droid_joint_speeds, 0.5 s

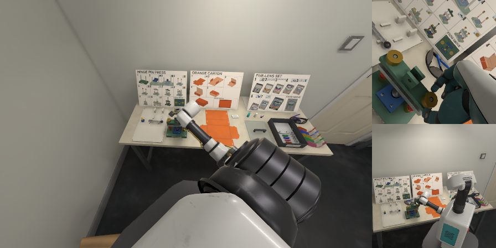R joints 5 25 100 7 -72 31, 468 -403 131, 0 1 -100, 90 -44 0, 18, tips 14 24 124, 15 70 125, 6 43 74, -10 41 66, -22 39 59. Torso joints 454. Base. Head -41 51. Camera 48 -54 763, 47 -42 -78, -66 -75 0

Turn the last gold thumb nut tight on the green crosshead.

[0.00, 0.00, 0.00, 0.00, 0.00, 0.00, 0.88, 0.002, 0.008, 0.000, 0.000, -0.007, 0.000, 0.000, 0.000, 0.000, 0.000, 0.000, 0.000, 0.000, 0.000, 0.000, 0.000, 0.000, 0.000, 0.000, 0.00, 0.00]
